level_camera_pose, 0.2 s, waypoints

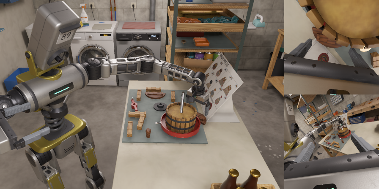R -321 423 546, 69 7 72, 68 25 -69, 110. L 312 758 1062, 12 98 12, -69 0 72, 110. Base. Camera 836, 0 53 85, 100 0 0
R420606387569507572568525431110 L578689516512598512431500572110 B500500500

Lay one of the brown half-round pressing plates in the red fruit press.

L578694516512598512431500572110
